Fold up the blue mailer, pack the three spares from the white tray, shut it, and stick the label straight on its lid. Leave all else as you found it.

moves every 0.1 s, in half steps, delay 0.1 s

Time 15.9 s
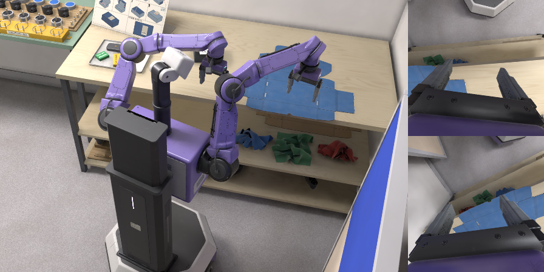C545 R607787589500600500411500546094e533754558 L522809627500600500411500546094e439768630

hold
R500496500 L500496500
R500488500e500488500 L500488500e500488500
R500474500e500474500 L500474500e500474500
R500460500e499458502 L500460500e499460502
R498448499e500450500 L498450499e500450500
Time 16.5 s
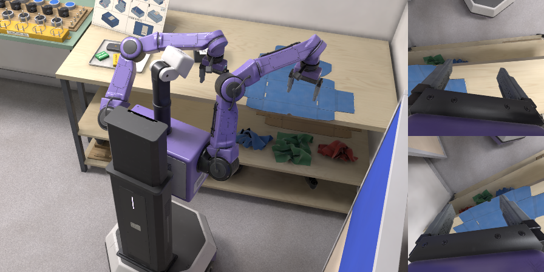C545 R607784589500600500411500546094e533752557 L522807628500600500411500546094e439766630

R500438500e503446497 L500438500e501444496
R500438500e504446495 L500438500e501444496
R500444500e503448497 L500442500e501446498
R500448500e500450500 L500450500e500450500
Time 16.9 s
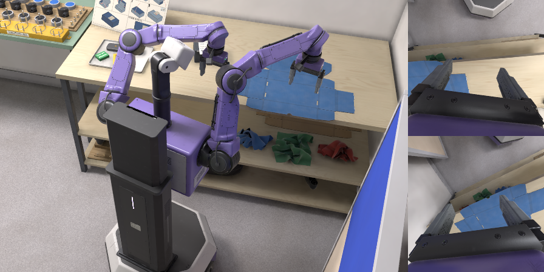C545 R607773589500600500411500546094e534741557 L522795627500600500411500546094e439755629

R500450500e500450500 L500450500e500450500
R500448500e500450500 L500450500e500450500
R500448500e500450500 L500448500e500450500
R500448500e500450500 L500450500e500450500
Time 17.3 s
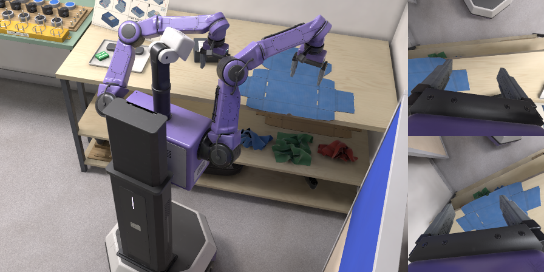C545 R607765589500600500411500546094e534734557 L522787628500600500411500546094e439748629

R500450500e500450500 L500450500e500450500
R500452500e498450499 L500452500e500450500
R500452500e498450499 L500450500e500450500
R498452499e498450499 L500452500e500450500
